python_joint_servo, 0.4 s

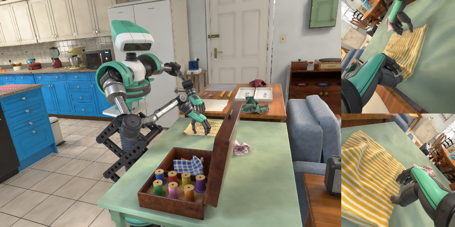R joints 47 34 -61 116 17 -83 59, 477 -47 15, 1 0 -100, 99 10 1, 48, tips 15 15 124, 21 78 125, 4 79 125, -12 79 122, -28 81 110. L joints 56 76 -71 135 51 -47 26, 394 159 37, 0 1 -100, -77 64 1, 7, tips 16 -37 123, 21 -59 125, 4 -59 125, -12 -61 121, -27 -63 109. Torso joints 219. Base. Camera 812 -1269 564, -37 87 -32, 93 36 -9
right.servo_j([0.814, 0.587, -1.069, 2.023, 0.301, -1.446, 1.035])
right.gripper.move(0.048)
right.move_thumb(0.015, 0.015, 0.124)
right.move_index(0.021, 0.078, 0.125)
right.move_middle(0.004, 0.079, 0.125)
right.move_ring(-0.012, 0.079, 0.122)
right.move_little(-0.028, 0.081, 0.110)
left.servo_j([0.978, 1.324, -1.236, 2.349, 0.894, -0.821, 0.454])
left.gripper.move(0.007)
left.move_thumb(0.016, -0.037, 0.123)
left.move_index(0.021, -0.059, 0.125)
left.move_middle(0.004, -0.059, 0.125)
left.move_ring(-0.012, -0.061, 0.121)
left.move_little(-0.027, -0.063, 0.109)
torso.move(0.219)
base.move(0.000, 0.000, 0.000)

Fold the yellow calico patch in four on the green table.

right.servo_j([0.810, 0.587, -1.072, 2.021, 0.293, -1.441, 1.038])
right.gripper.move(0.047)
right.move_thumb(0.017, 0.015, 0.124)
left.servo_j([0.943, 1.309, -1.254, 2.327, 0.839, -0.792, 0.467])
left.gripper.move(0.012)
left.move_thumb(0.015, -0.033, 0.124)
left.move_index(0.021, -0.060, 0.126)
left.move_middle(0.004, -0.060, 0.126)
